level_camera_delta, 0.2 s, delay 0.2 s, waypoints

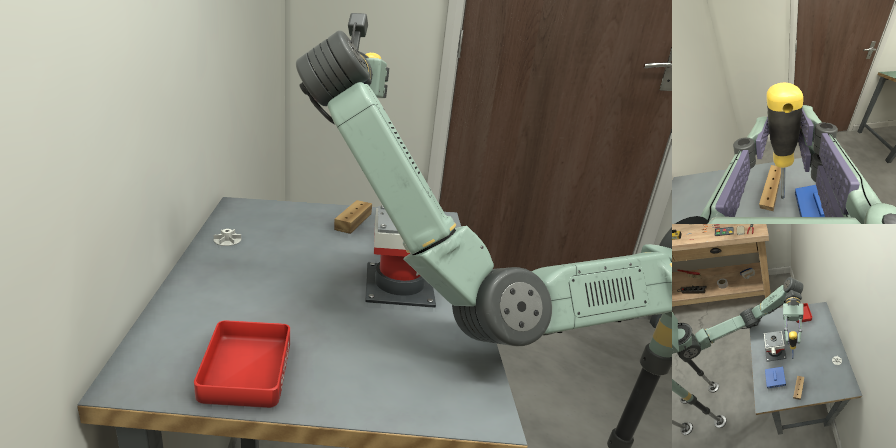R 61 171 910, 25 23 94, 97 0 -25, 32. Base. Camera 473, 2 43 90, 100 -4 0

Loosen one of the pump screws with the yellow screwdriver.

R500500499500500499468 B450567499
